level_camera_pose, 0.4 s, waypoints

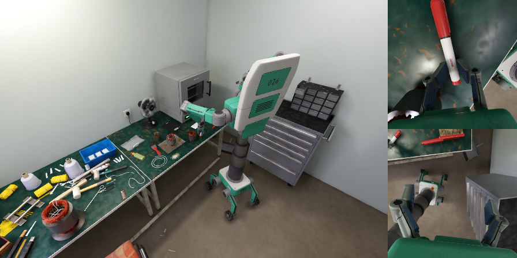R 487 880 1700, -8 99 15, 88 0 47, 116. L 72 1328 1597, 3 98 17, 98 0 -17, 17. Base. Camera 1351, 0 61 79, 100 1 0
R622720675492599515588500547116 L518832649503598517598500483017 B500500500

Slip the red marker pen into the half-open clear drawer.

L518796649500598520600501491000
